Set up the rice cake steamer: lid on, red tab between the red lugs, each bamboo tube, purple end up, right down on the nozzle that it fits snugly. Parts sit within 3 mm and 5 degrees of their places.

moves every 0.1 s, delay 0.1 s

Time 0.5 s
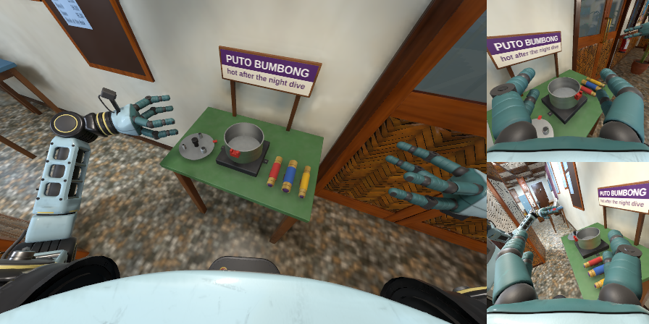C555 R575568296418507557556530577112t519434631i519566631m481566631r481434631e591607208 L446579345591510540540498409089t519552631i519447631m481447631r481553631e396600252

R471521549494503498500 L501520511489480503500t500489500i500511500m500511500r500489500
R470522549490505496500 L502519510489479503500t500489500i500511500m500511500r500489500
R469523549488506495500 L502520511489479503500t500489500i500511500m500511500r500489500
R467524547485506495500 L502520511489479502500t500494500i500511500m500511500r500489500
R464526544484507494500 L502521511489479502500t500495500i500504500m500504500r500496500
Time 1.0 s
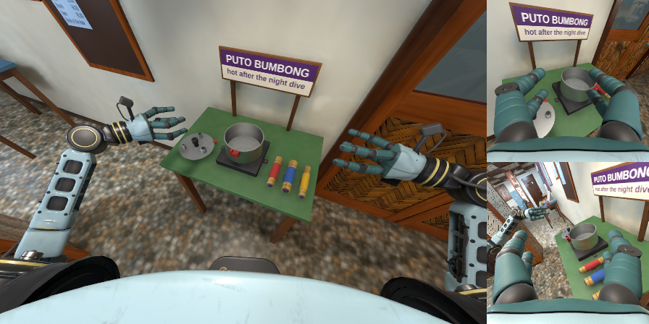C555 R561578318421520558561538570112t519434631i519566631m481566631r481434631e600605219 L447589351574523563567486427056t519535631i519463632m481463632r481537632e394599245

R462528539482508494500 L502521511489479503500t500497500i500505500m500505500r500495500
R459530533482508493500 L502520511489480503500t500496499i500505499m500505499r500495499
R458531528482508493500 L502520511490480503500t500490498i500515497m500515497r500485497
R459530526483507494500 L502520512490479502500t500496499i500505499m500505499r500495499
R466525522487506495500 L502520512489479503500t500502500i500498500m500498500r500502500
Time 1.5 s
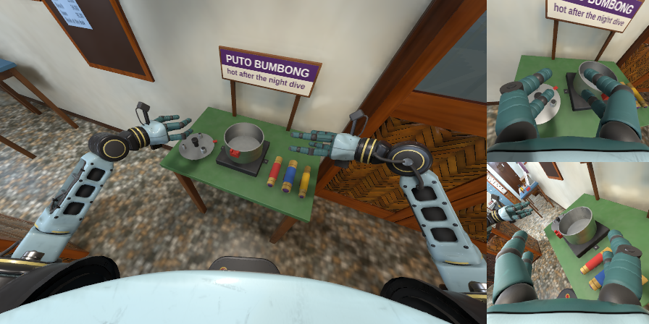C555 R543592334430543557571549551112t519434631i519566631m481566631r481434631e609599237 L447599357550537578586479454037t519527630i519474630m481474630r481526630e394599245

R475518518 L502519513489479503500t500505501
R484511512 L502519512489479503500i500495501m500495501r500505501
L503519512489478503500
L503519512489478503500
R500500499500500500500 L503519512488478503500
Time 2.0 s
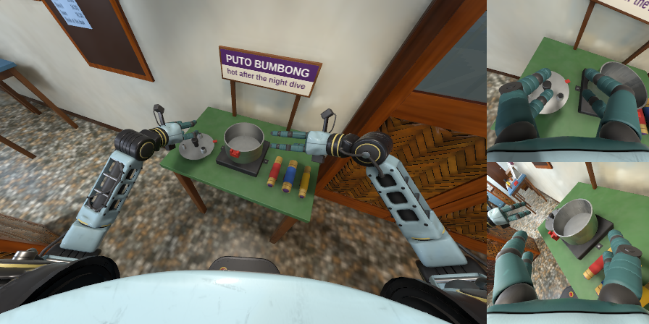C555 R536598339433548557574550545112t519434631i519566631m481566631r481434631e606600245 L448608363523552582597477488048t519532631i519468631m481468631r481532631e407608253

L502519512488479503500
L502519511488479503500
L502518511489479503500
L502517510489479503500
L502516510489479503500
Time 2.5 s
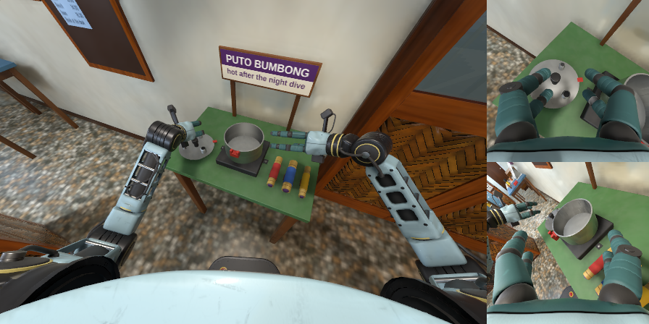C555 R536598339433548557574550545112t519434631i519566631m481566631r481434631e606600245 L448617369495566575596482522048t519532631i519468631m481468631r481532631e422611264

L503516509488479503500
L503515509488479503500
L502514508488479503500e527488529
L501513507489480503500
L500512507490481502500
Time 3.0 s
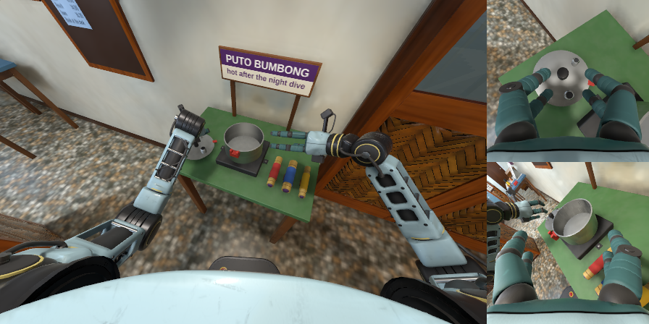C555 R536598339433548557574550545112t519434631i519566631m481566631r481434631e605600245 L448625373471578556584493554048t519532631i519468631m481468631r481532631e435608276

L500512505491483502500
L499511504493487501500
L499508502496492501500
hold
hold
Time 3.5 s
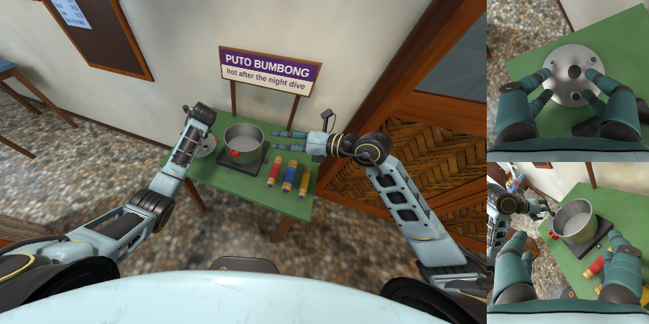C555 R535598339433548557574550545112t519434631i519566631m481566631r481434631e605600245 L447629375460582542573500569048t519532631i519468631m481468631r481532631e441603282

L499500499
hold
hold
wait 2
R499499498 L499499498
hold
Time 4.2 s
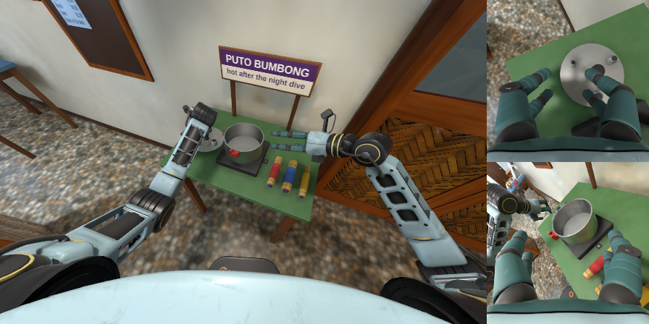C555 R535598339433548556574550545112t519434631i519566631m481566631r481434631e605600245 L447629375460582542573500569048t519532631i519468631m481468631r481532631e441603282

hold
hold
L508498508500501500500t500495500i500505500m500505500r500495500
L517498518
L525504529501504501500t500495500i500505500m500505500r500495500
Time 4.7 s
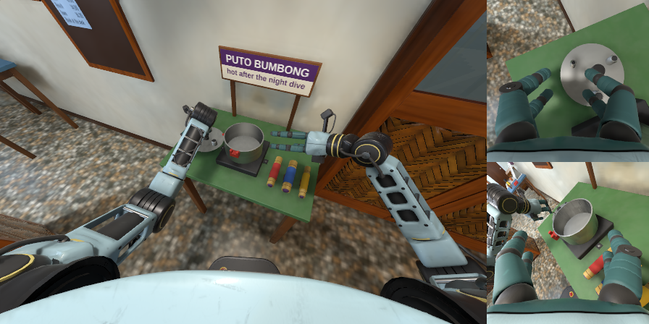C555 R535598338433548557574550545112t519434631i519566631m481566631r481434631e605600245 L449629376460582542573500568044t519530631i519469631m481469631r481530631e443601285

L528513533502506501500t500497499i500505499m500505499r500495499
L520525527t500491498i500514497m500514497r500486497
L509532517t500497499i500505499m500505499r500495499
L500532508t500501501i500498501m500498501r500502501
L497527504
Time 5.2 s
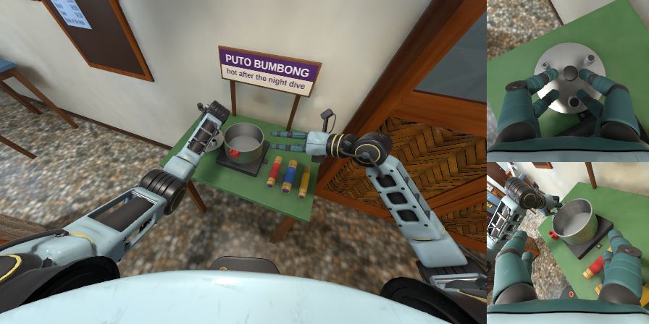C555 R535598338433548557574550545112t519434631i519566631m481566631r481434631e605600245 L457638388461581545576501565026t519522630i519480630m481480630r481520630e451593291

L497519502i500495501m500495501r500505501
L498513501
L498507500
L499503499
hold
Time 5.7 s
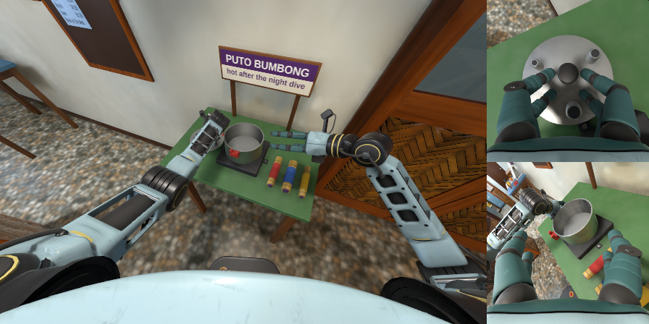C555 R535598338433548557574550545112t519434631i519566631m481566631r481434631e605600245 L456646389462581545576500564035t519526631i519474631m481474631r481526631e452592292

Lt500495500i500505500m500505500r500495500
hold
Lt500495500i500505500m500505500r500495500
Lt500495500i500505500m500505500r500495500
Lt500499500i500501500m500505500r500495500
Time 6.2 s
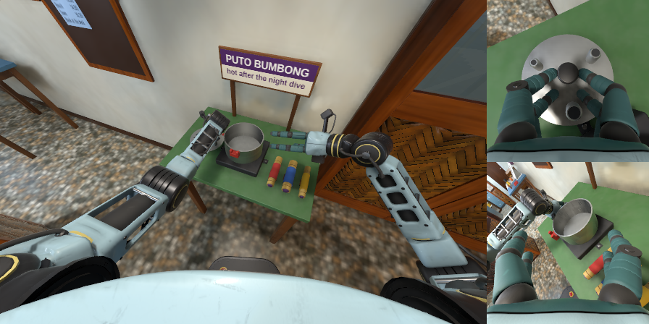C555 R535598338433548556574550545112t519434631i519566631m481566631r481434631e605600245 L456646389462581545577500564027t519521631i519478631m481479631r481521631e452592292

Lm500505500r500495500
Lt500500499m500505500r500495500
Lm500505500r500495500
Lm500505500r500495500
Lm500505500r500495500
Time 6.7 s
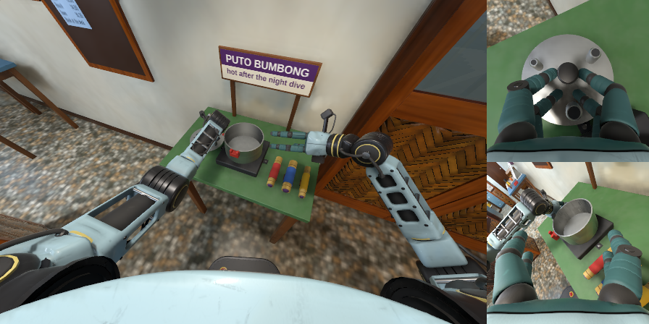C555 R535598338433548556574550545112t519434631i519566631m481566631r481434631e605600245 L456646389462581545577500564028t519522631i519478631m481486631r481514631e452592292

Lm500505500r500495500
Lm500505500r500495500
Lm500505500r500495500
Lm500505500r500495500
Lt500495499i500508498m500506497r500494497
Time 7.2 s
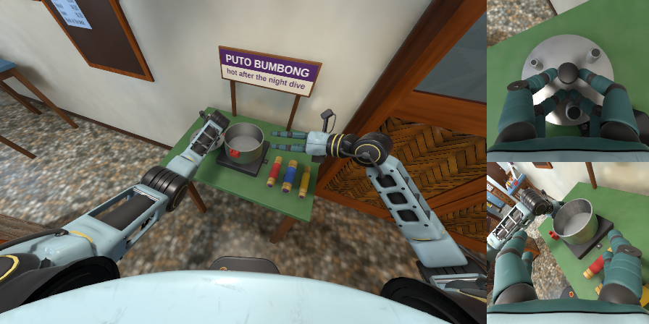C555 R535598338433548556574550545112t519434631i519566631m481566631r481434631e605600245 L456646389462581545577500564028t519522631i519478631m481492631r481508631e452592292

Lt500484495i500524491m500521488r500479488
Lt500479491i500531485m500527481r500473481
Li500530485
Lt500479491i500532484m500527482r500473482
L499495499m500527482r500472482
L499491499i500533483m500528481r500472481
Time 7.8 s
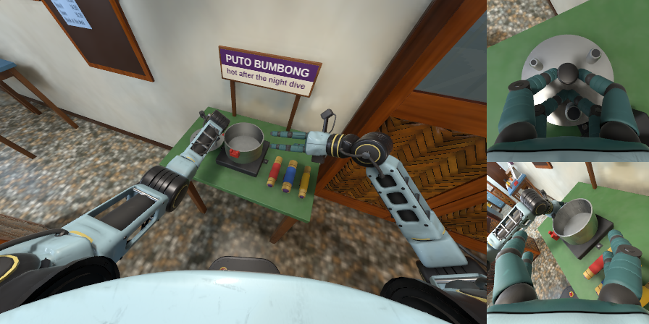C555 R535598338433548556574550545112t519434631i519566631m481566631r481434631e605600245 L456646389462581545577500564023t519519630i519480631m481495630r481505630e452592292

L499486499t500479491i500534482m500529480r500471480
L499483498t500478490
L499482498i500535481m500530479r500470479
L500484498t500475488i500538477m500533475r500467475
L500489499t500474487i500541475m500535473r500465472
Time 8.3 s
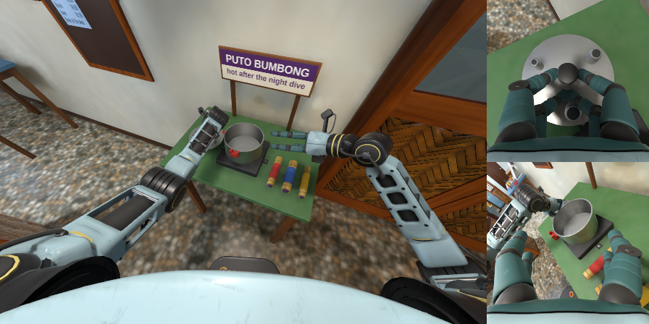C555 R535598338433548556574550545112t519434631i519566631m481566631r481434631e605600244 L456640389462581545577500564023t518519630i519480631m481495630r481505630e451593291

hold
L499497499m500534473
hold
hold
L500485499500502500500
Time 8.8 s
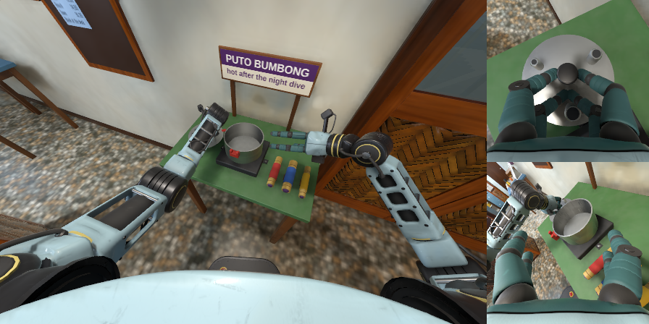C555 R535598338433548556574550545112t519434631i519566631m481566631r481434631e605600244 L456638389462581545577500564022t518519630i519480631m481496630r481505630e451593291

L502471499500505500500e493499502
L504461500500512500500
L506458501500518501500
L508460502500521500500
L510464502501523500500
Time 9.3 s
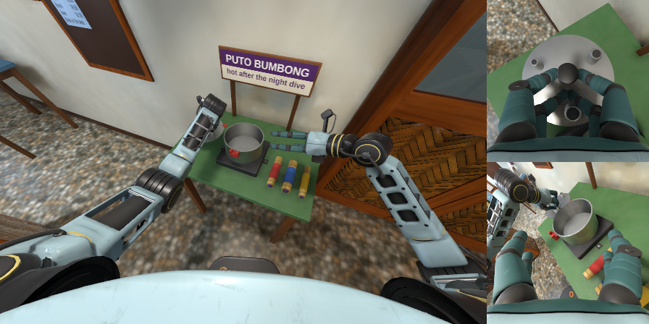C555 R535598338433548556574550545112t519434631i519566631m481566631r481434631e605600244 L458625389469581551586500551022t518519630i519480631m481496630r481505630e446594291

R500499499 L511468502501523500500
L512471501500523500500
L514472500500523500500
L515474500500524500500
L516476499500524500500
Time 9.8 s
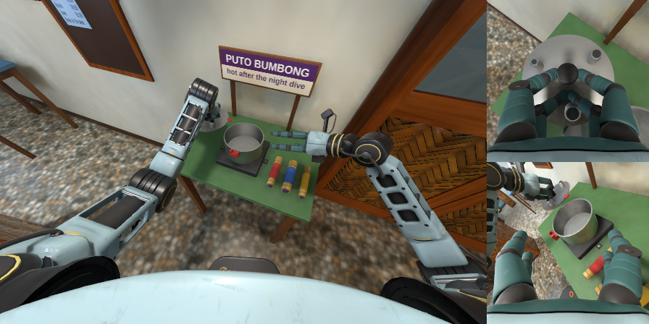C555 R536598338433548556574550545112t519434631i519566631m481566631r481434631e606600245 L464612391489581558598500518022t518519630i519480631m481496630r481505630e443593292

L516478498500524500500e492493505
L516480497501523499500
L516483496500523499500
L517485494500523499500
L518486493500524500500
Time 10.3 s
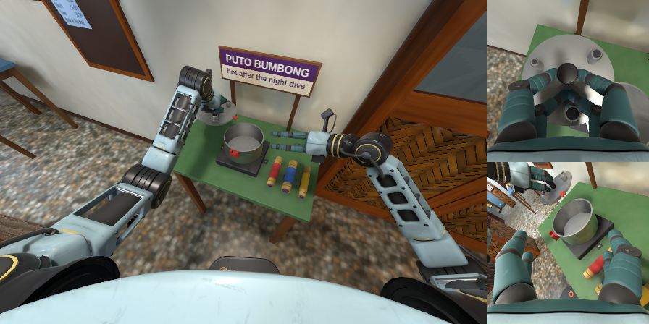C555 R535598338433548556574550545112t519434631i519566631m481566631r481434631e606600244 L472604390510581558598500482022t518519630i519480631m481496630r481505630e440591294

L518489492500524500500
L517491491500523499500
L517494490500523499500
L516495488500523499500
L516498487500524500500
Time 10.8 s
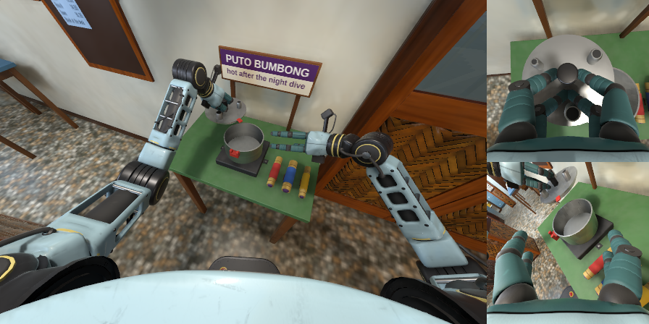C555 R535598338433548556574550545112t519434631i519566631m481566631r481434631e606600245 L481600387531581551585500448022t518519630i519480631m481496630r481505630e439589295

L515499486500524500500
L515501486500524499500
L514502485500523499500
L513504484500523499500
L512506484500523500500
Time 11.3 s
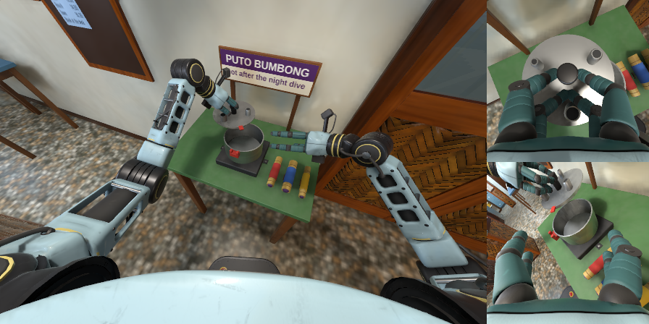C555 R536598338433548556574550545112t519434631i519566631m481566631r481434631e606600245 L488600381547581537561501421022t518519630i519480631m481496630r481505630e439588295

L511507484499524500500
L510508485499524500500
L509508485500524499500
L508508486500523499500
L506509487500522499500
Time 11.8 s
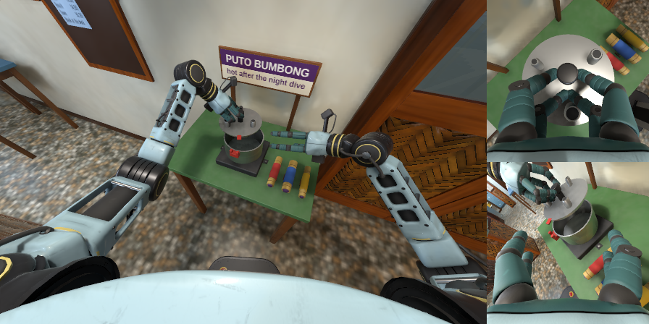C555 R536598338433548556574550545112t519434631i519566631m481566631r481434631e606600245 L494604374557581517528500404022t518519630i519480631m481496630r481505630e440586296

L505509489500521500500
L504509490500517500500
L502509492500512500500
L501505495500507500500
hold
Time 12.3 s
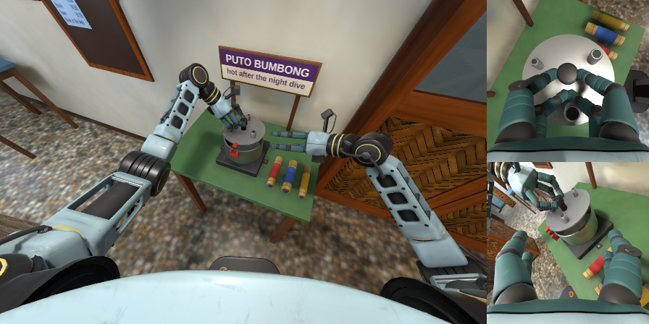C555 R536598338433548556574550545112t519434631i519566631m481566631r481434631e606600244 L496609370559581501502500400022t518519630i519480631m481496630r481505630e441584298

L499499498t500475488i499541474
hold
hold
L499503499500499500500
L499508499500498500500
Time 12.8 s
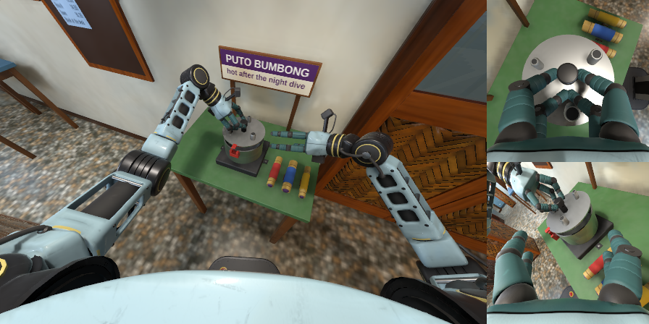C555 R536598338433548556574550545112t519434631i519566631m481566631r481434631e606600244 L496609369559581500500500400022t518519630i519480631m481496630r481505630e442584298

L499510498
L499509498
L499507498
L499506499
L499505499
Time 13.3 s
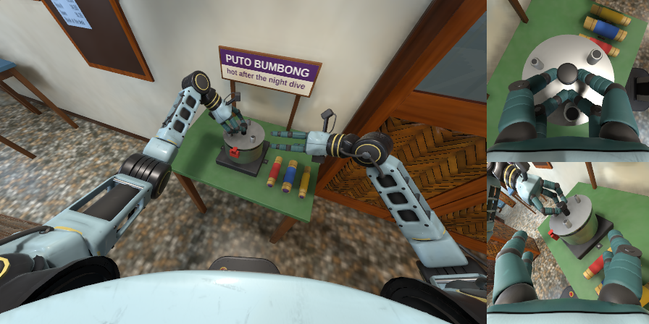C555 R536598338433548556574550545112t519434631i519566631m481566631r481434631e606600244 L496614369559581501502500400022t518519630i519480631m481496630r481505630e441586297

L499505499
L499505498
L499504498
L499503499
hold
